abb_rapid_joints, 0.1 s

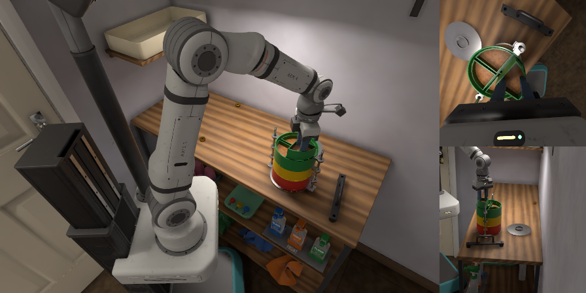R joints -28 14 112 0 55 27, 461 214 216, 0 0 -100, 2 -100 0, 29. Torso joints 433. Base. Camera 236 -379 810, -5 72 -70, 100 0 -7
MoveAbsJ [-28.0,13.8,111.6,0.3,54.7,26.9], vmax, fine, tool0;
g_MoveTo 29.4;
Set_torso [433.1];
Set_base [0.0,0.0,0.0];

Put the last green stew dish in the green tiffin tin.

MoveAbsJ [-28.0,15.1,112.9,0.4,52.0,26.6], vmax, fine, tool0;
g_MoveTo 31.7;
Set_base [0.1,0.0,0.0];
